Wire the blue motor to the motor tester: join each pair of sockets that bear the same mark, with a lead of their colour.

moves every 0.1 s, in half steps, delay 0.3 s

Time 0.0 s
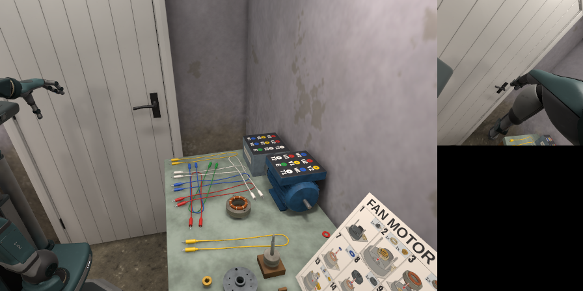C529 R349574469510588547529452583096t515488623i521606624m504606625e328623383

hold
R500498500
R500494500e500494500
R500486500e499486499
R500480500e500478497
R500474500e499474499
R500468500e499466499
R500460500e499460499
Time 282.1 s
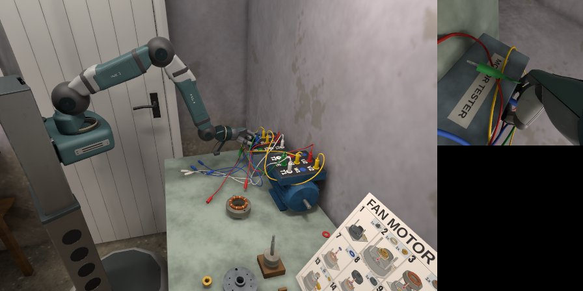C529 R544634494588529462540498592025t513519612i515576613m506543573e454535478

R501504496m500500501
Rt503495500i500501500
R500500497t504497500i500499500
R500492497t505498500i500497500
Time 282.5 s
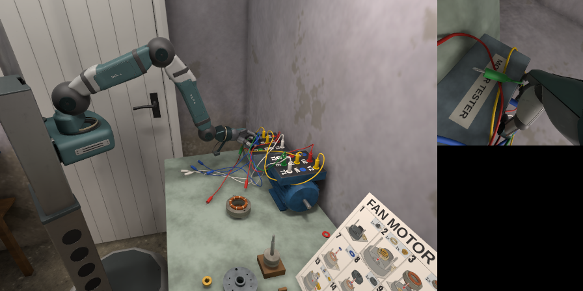C529 R544635494588529462540498592043t512509612i514590613m506544575e454535478

R494482500t505499500i501496500
R477470509500498500500t504500501i501496501
R462466516500496500500i501496501m500500499
R446474520501494501500t500501500i500496500
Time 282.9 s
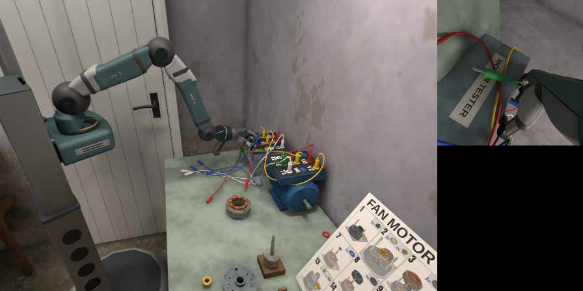C529 R544634493588529462540499592043t515508612i514588613m506544575e453533477

R439486521501494504500t498502500
R435502517503494511500t498503500
R435514511503496517500t498502500
R435518511503496520500
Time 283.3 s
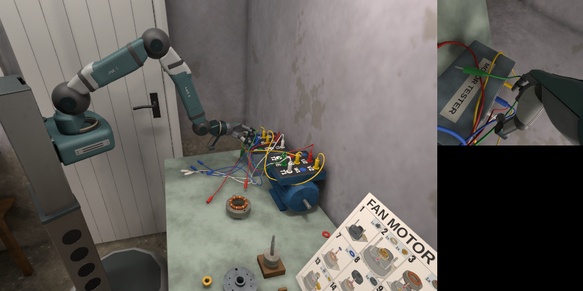C529 R535628497589530465537498593040t518509612i515583614m506544574e449525479

R439522510503498520500
R446526509504500521500
R452530506506502523500
R458532506507504524500
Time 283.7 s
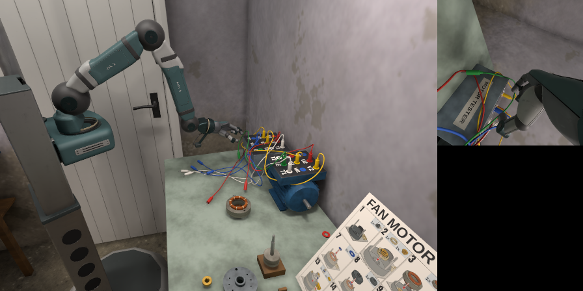C529 R519631500585543469534501594037t515511612i515582613m506544574e445520481

R462534504506504525500
R463534503506506525500
R466532503507506524500
R473526504504506518500
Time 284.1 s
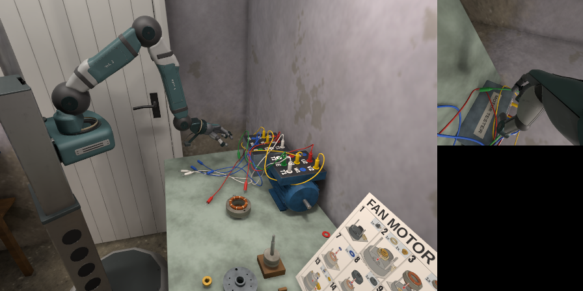C529 R509639502575558469536503593037t515511612i515582613m506544574e443518483

R480518503503504514500
R490510501
hold
hold
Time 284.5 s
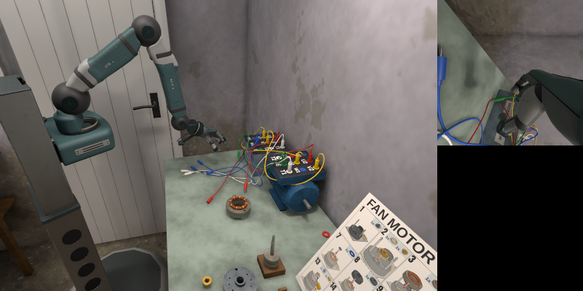C529 R503645502565569469539505592037t515511612i515582613m506544574e443518484

R476494496500498500500t500502498i500498497
R450486490t502512494i502488494
R441484486499496499500
R442484487497494497500t501509496i501491497
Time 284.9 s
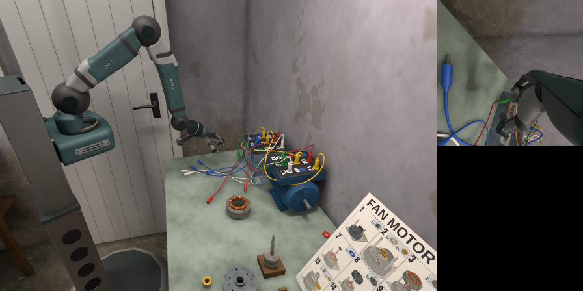C529 R501645502564570469539505592036t515512612i515581612m506544574e442517484

R443486489497494497500t501508499i501495500
R448488490494492497500i500495500
R465494496489488492500t499498499i500498499
R484502501482482487500t499499500i500498500
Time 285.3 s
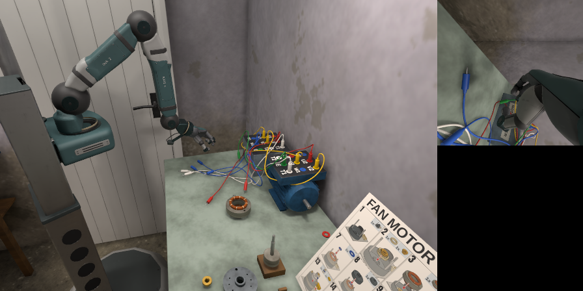C529 R490642500566569470536506593019t517523606i517570607m506544574e438513484

R494508506479478484500t500501500
R497506506477478483500
R496506504477478483500t501502499i501496499
R496506504477478483500t500506497i501493497m500500497
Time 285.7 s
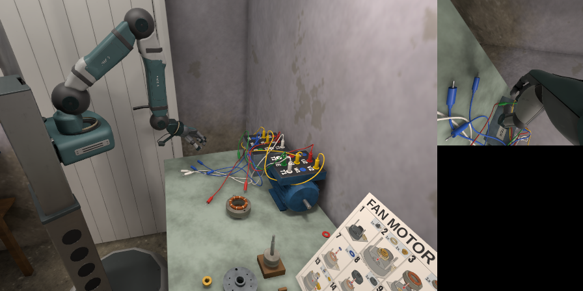C529 R484641500575559472524514596014t517526607i517566608m506543574e438514486

R497508506477480483500t500501500i500501500m500500501
R501506507479480482500m500500501
R523508511482486484500
R548510514487492490500
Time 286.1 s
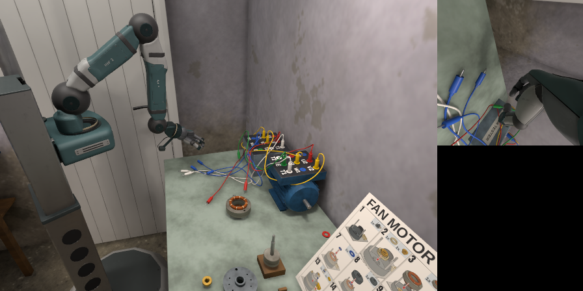C529 R483642501585546475513527595007t517530605i518561606m506543573e441518489

R562512514493498496500
R565510514499502499500
R562508514500504500500
R561506515
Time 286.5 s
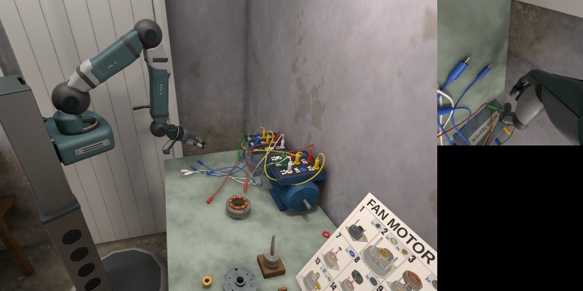C529 R492643504591535478508538592011t517529606i518566608m506543574e443522489

R561506515500502500500
R562508514500504500500
R562510514
R559508514
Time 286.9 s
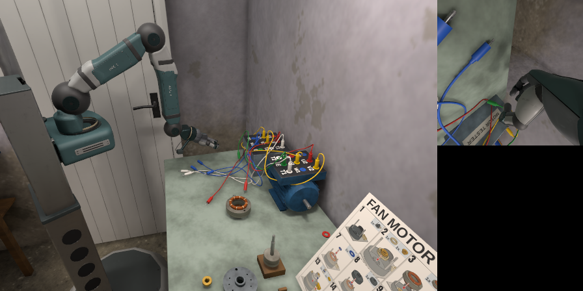C529 R506645506591534476510538592011t517529606i518566608m506543574e445525488

R548506511500502500500
R534504508
R517502506
hold
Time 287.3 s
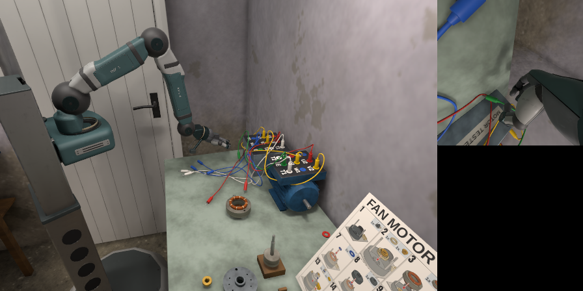C529 R518647509590534474512538592011t517529606i518566608m506543574e448529488

hold
hold
hold
R500510494500500494500
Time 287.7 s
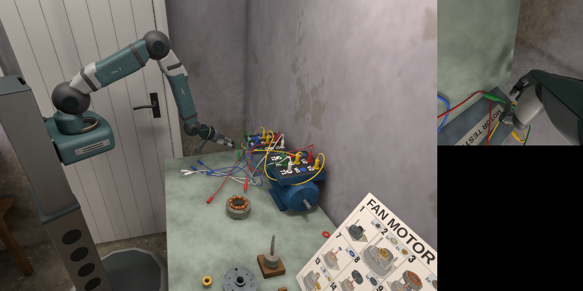C529 R520647509590534474512538592011t517529606i518566608m506543574e448530488

R501524490497498489500
R504536484496496484500
R507540482494498483500
R514530483496500487500
R520514489496500493500
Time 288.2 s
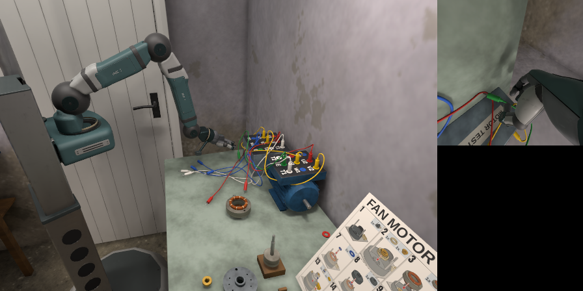C529 R521650508592529474513538591011t517529606i518566608m506543574e451536488

R520502494
R514500497500502500500
hold
hold
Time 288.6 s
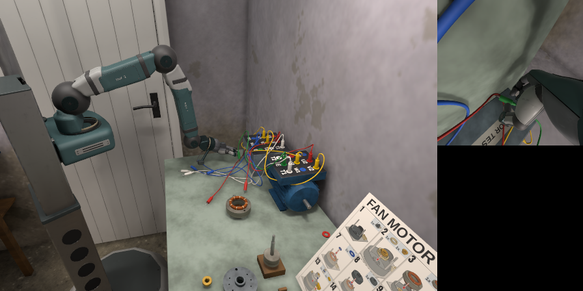C529 R524655505594521474516540590011t517529606i518566608m506543574e454543487

hold
hold
Rt500505500i500495500
hold
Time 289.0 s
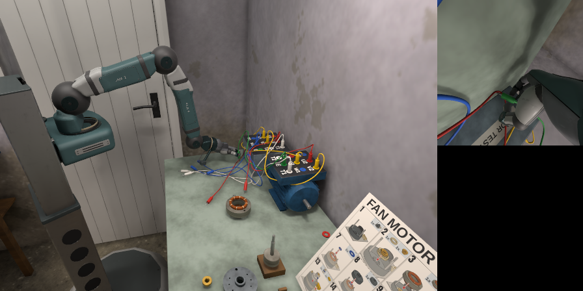C529 R525655505594521473517540590011t517529606i518566608m506543574e454543487

Ri500495500
Ri500495500
Ri500495500
Rt500501500i500495500
Rt500500499i500498499
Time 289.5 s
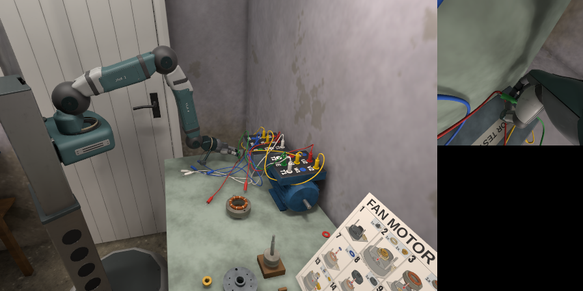C529 R525655505594521473517540590003t517534606i518560608m506543574e454543487

Rt501505497i501495496m500500497
Rt502510494i502491493
Rt502511494i502490494m500500497
Rt501512495i502489495m500500497
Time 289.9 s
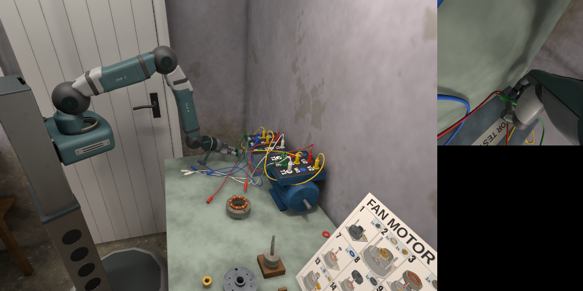C529 R525655505594521473517540590002t517534606i518557607m506543573e454543487

Rm500500497
Rm500500497
Ri502489494m500500497
hold
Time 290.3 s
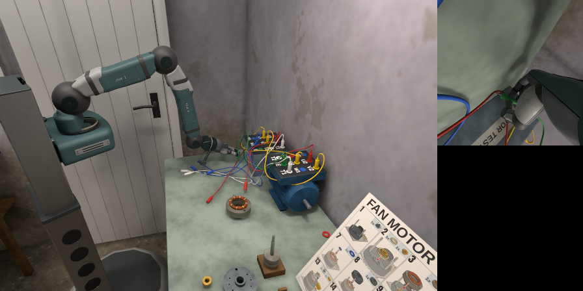C529 R525655505594521473517540590000t518535605i519556607m507544570e454543487

Rm500500497
hold
hold
Rm500501498
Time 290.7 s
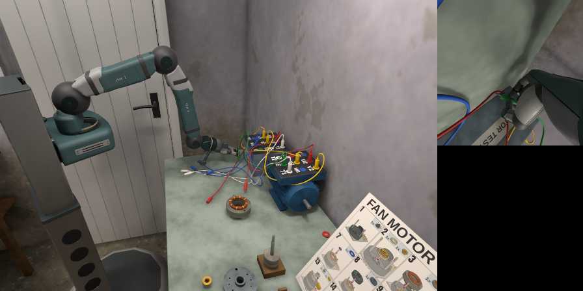C529 R525655505594521473517540590000t517535606i519556607m507544566e454543487

hold
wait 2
R483494497t502514492i503486492
R463486492500498500500t502515491i503486491
R439474487t502517491i503485491
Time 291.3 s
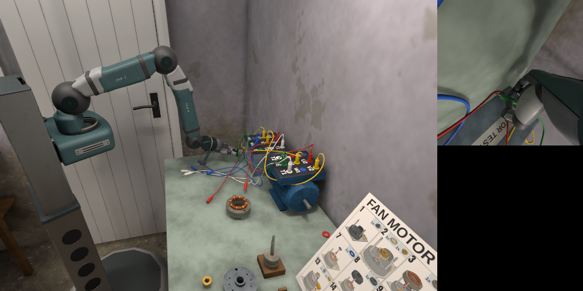C529 R525655505594521473517540590000t517535606i519556607m507545563e454543487

R428462485501498501500
R449444483508502503500
R483428483514510506500
R517432480521516507500
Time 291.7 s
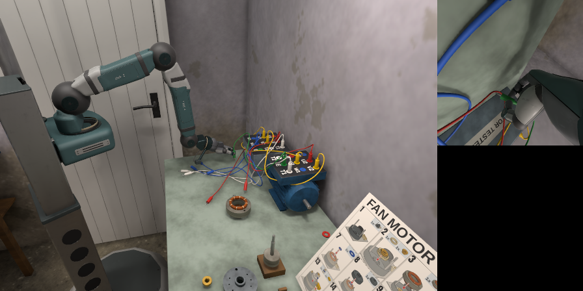C529 R514650503594522475515539591000t517536606i519556608m507545563e451536487

R537444477525520508500
R549450473528522508500
R556448469528524508500
R559446466528524508500
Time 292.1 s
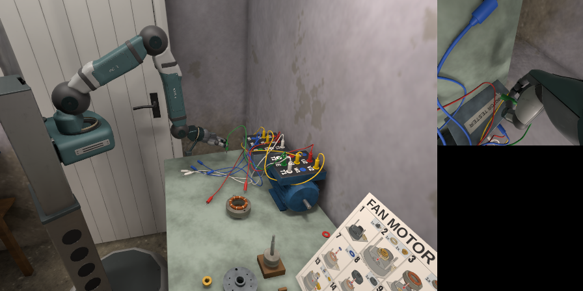C529 R514637499590531469523527594000t517536606i519556608m507545563e446522483

R565446463528524508500
R571450460528524508500
R575458459527524507500
R578478456527524507500
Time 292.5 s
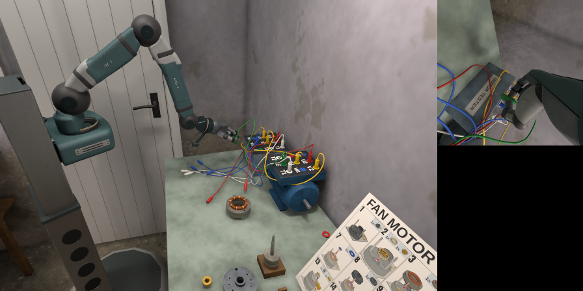C529 R525627493583542463536511593000t517536606i519556608m507545563e443515476

R575498456525524506500
R559508466520518503500
R540508477513512501500
R518504487506506500500
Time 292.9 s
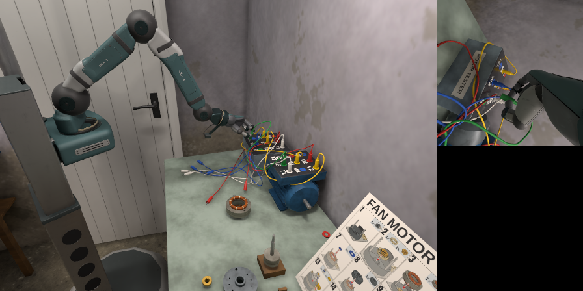C529 R543621482571556458554494584000t517536606i519556608m507545563e445516470

R504502496
hold
hold
hold
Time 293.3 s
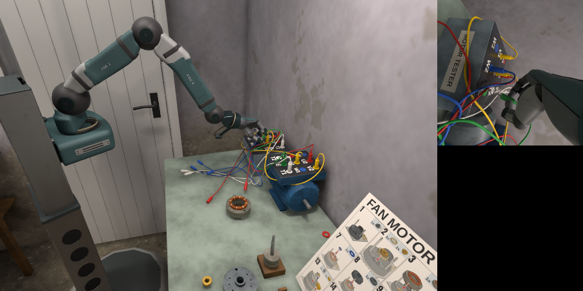C529 R548623479569559458559489580000t517536606i519556608m507545563e447519468

R500510500501500501500
R501522499
R501528499500500503500
R500528500
R499520499i503484490
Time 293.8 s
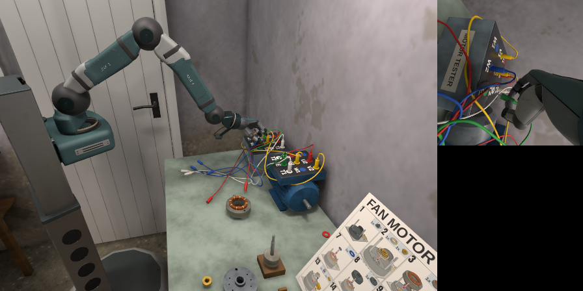C529 R548624479568559458559489580000t517536606i519556608m507545563e448520469

R500514500
hold
hold
R497504500
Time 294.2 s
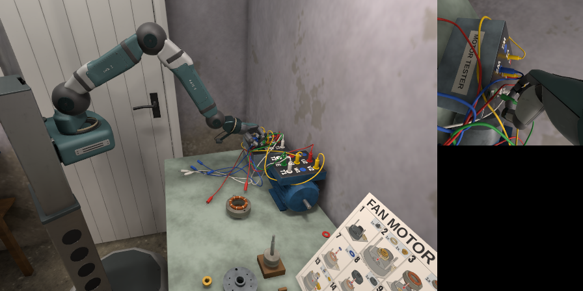C529 R548629479568560458559490580000t517536606i519556608m507545563e450523469

hold
hold
R497504503t503519489i504481488
R494504503t504521487i505480486
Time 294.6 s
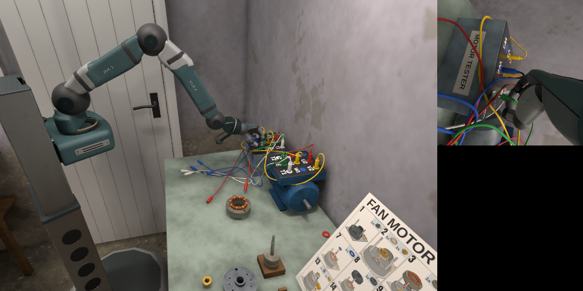C529 R548629479568560458559489580000t517536606i519556608m507545563e450523469

R493506504
R492506506i505479485
R492506506499498501500t505521486
R492508506
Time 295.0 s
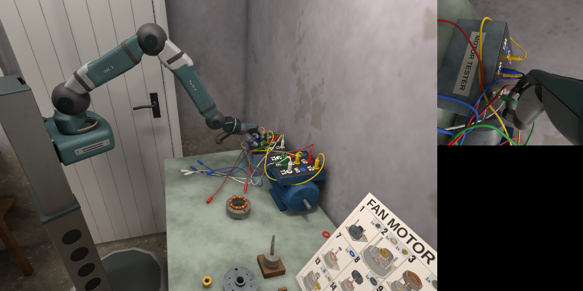C529 R548629479568560458559489580000t516536606i519556608m507545563e450523469

R492512506
R492516506
R493522504
R494526503
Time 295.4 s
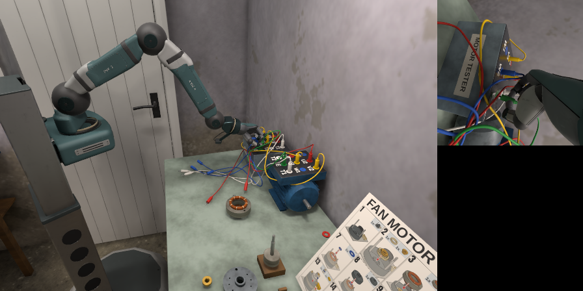C529 R547629480568560458559489580000t516536606i519556608m507545563e450523469

R496528501
R497528500
R496528499
hold
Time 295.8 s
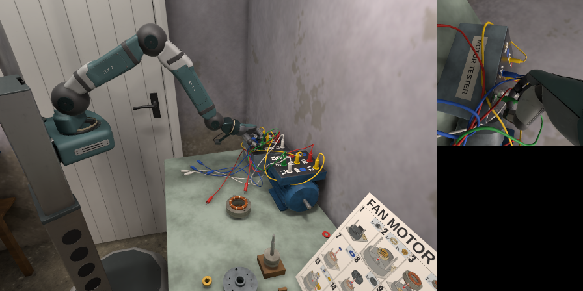C529 R547630481568560459559488580000t514536606i519556608m507545563e451524470

R497526497
hold
hold
hold
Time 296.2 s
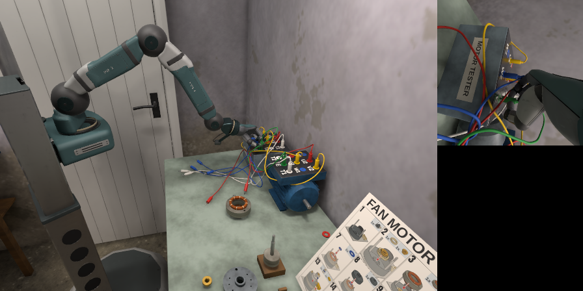C529 R547631481568561459559488580000t513536606i519556608m507545563e451524470

hold
R504502501500500500500
hold
hold
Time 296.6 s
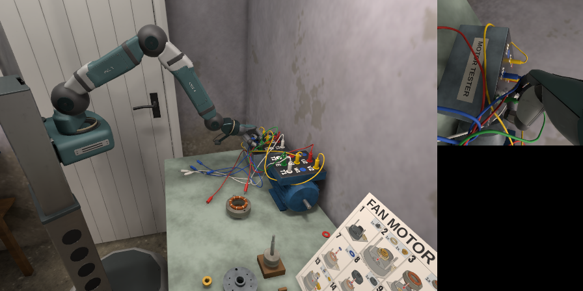C529 R547631481568561459559488580000t513536606i519556607m507545563e451525470

hold
R501502501500500500500
hold
hold
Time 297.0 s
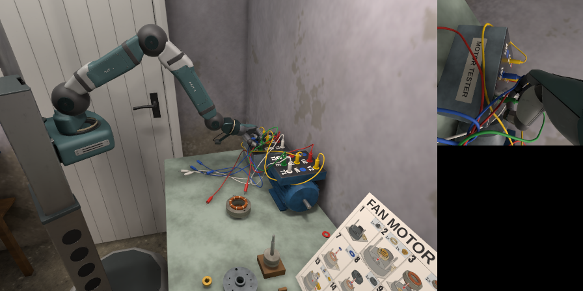C529 R547631481568561459559488580000t513535606i519555607m507545563e450524470

hold
Rt507523485
R499510499497498500500t507520487i504483488m500500501
R496520496494498500500t505510494i501493495m500499505
R497526494t504499500i499505499m500498508
Rt505495502i499508501m500499506
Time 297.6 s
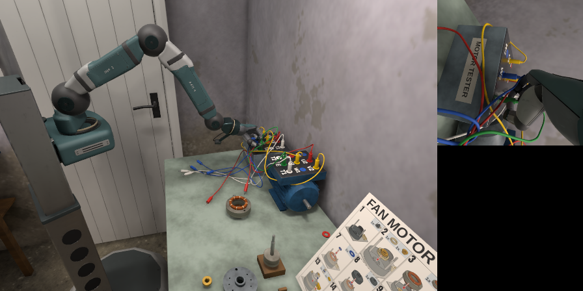C529 R547631481568561459559488580000t513535606i519555607m507544564e450524470

Rt505493502i499508501
R500516497496498501500i499506501m500500503
Rt501498499m499500504
Rt500501499m499501505
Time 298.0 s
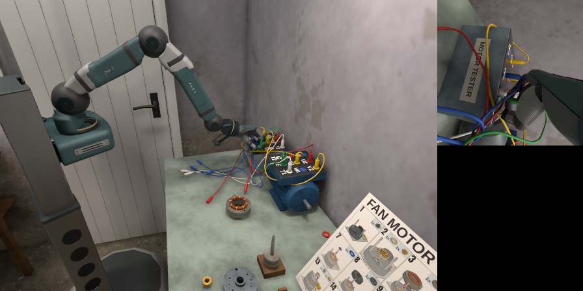C529 R546632481568561459559488580007t518531607i518563608m507543569e451525470

R500504492t499501499m499501505
R500488492494500503500t499501500i500499500m500501506
R503476492496500504500i500498500m500502505
R501466493497500506500
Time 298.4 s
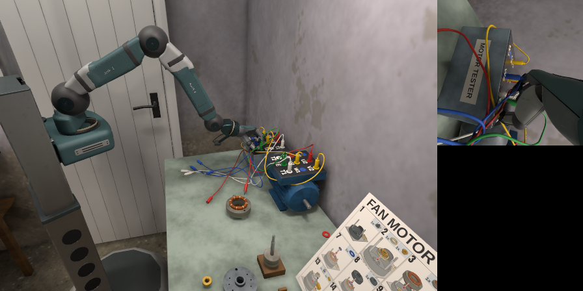C529 R546632481568561459559488580010t518530606i517566608m506543573e451525470

R501468496499500504500i500498500
R500476497500500503500m500500499
R501486499m500500498
hold
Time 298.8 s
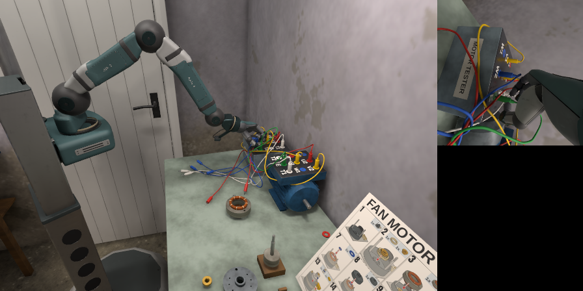C529 R546626481565563458559491580010t517530607i517565608m506545577e448520469

Rm500499498
hold
Rt500501500i500498500
R500500497t500505500i501495500
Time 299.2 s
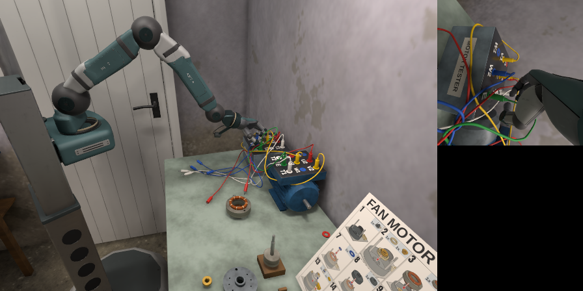C529 R546625480565564458560492580009t517530607i518564608m506544575e447518469

R501498496i501495500
R503498497i500494500
R503498497501500501500i500494500
R501500499t500501500i500494500
R501500499500500500500t500497500i501494499
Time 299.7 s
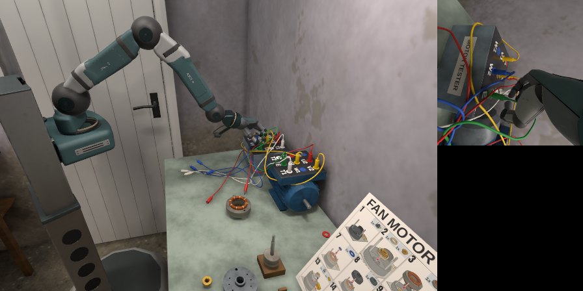C529 R547624480565564458560492580001t517535607i518558608m506543574e447518469

Ri501494499
Ri501495499
Rt501500500i500498499
Rt501505498i501497498m500500499
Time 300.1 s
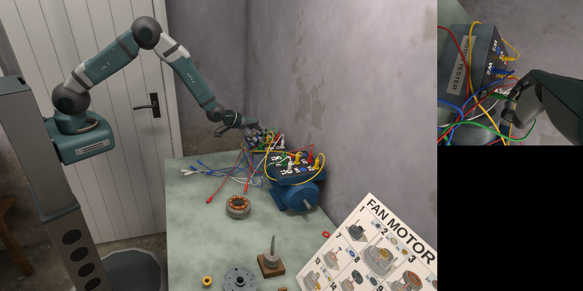C529 R547624479564564458560492580000t517533607i519551608m506543574e447518469

Rt501510496i501493495m500500497
Rt501514493i502489492
Rt501510495i501491494m500500497
Rt500506498i500494497m500500497
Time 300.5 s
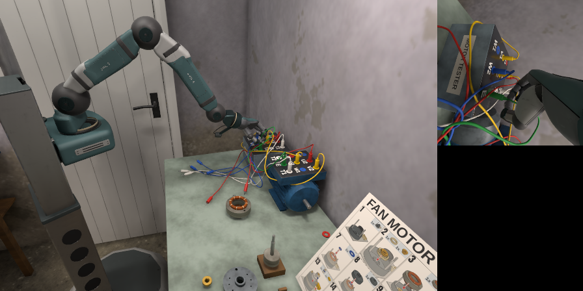C529 R547624479564564458560492580000t518535606i521550607m506543573e447518469

R499500501t500508497i501492496m500500497
R497502503t501511495i502489493m500500497
R496504504t501512494m500500497
R496510501m500500497
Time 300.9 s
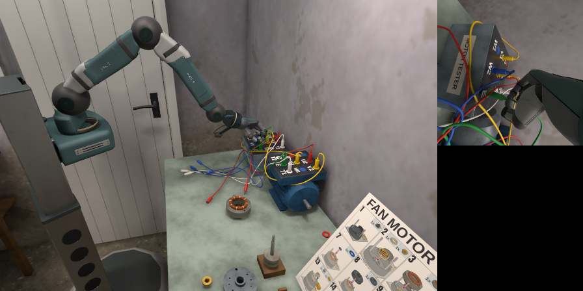C529 R547624480564564458560492580000t518536606i519549607m506544569e447518469

R499518499t501514493i502487491m500500497
R501524499t502516491i503485489m500500497
R501528499t502518490i503483488m500501498
R500530497t503519489i504482487m500501498
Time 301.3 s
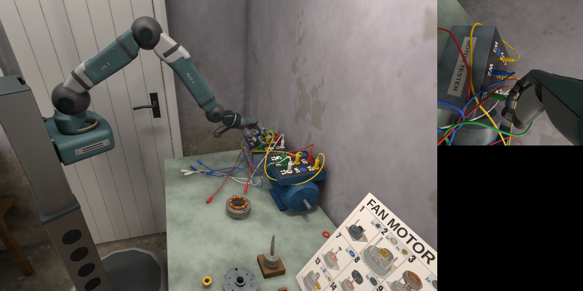C529 R547625480565564458560491580000t518537605i520549607m506544565e447519469

R500530497t504520488i505481486
Rt505521487i505480484
R497526497
Rt505520488
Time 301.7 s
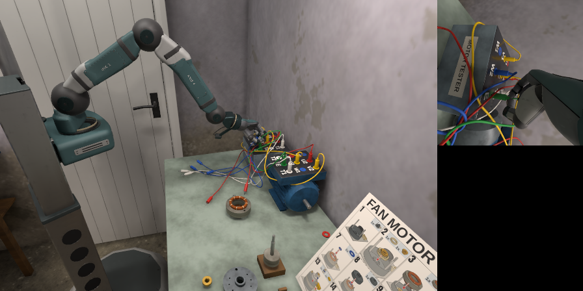C529 R547626480565564458560491579000t516540603i520549605m506545563e448520469

hold
hold
hold
Rt506520487i505480484
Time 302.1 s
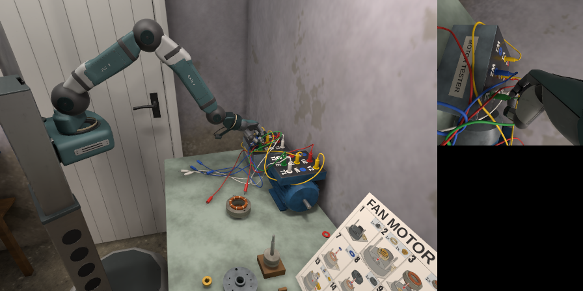C529 R547626480564564459560491579000t515540603i520549605m506545563e448520469

hold
hold
hold
hold
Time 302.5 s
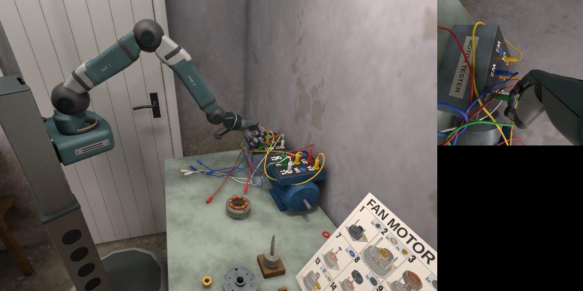C529 R547627480565564459560491579000t514541603i520548605m506545563e448520469

R496526496
R497530494
R497532494t507520487i505480484
R497534494
Ri505480484
hold
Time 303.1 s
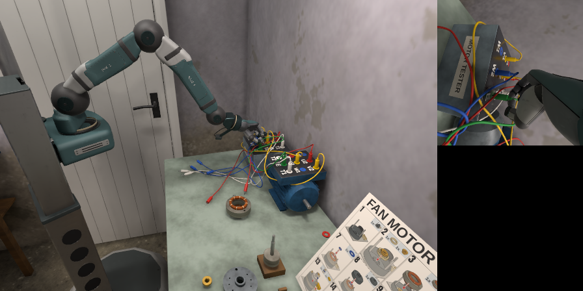C529 R547627480565564459560491579000t514541603i520548605m506545563e449521469

hold
hold
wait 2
R497536494
R497540494499500501500
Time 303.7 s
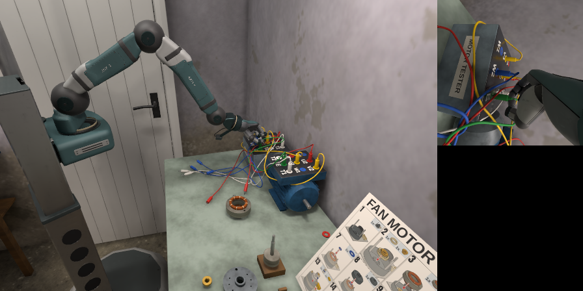C529 R548627480565564459560490579000t513541603i520548605m506545563e449521469

R496540493
R492536494t508520486
Ri505480484
hold
hold
